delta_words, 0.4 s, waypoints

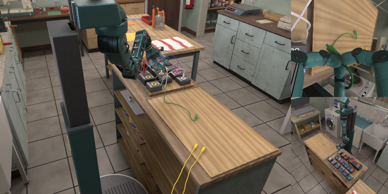R 116 663 1348, 56 64 -53, -6 -60 -80, 1, tips 0 -6 133, 9 5 137, -9 5 137. Base. Camera 1717, 1 54 84, 100 -1 0

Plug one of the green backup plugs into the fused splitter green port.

R left 21 down 17 away 64 tipnear 16 ccw 22 tipleft 8 close 1t500508494i482490484m516490485 B500500500
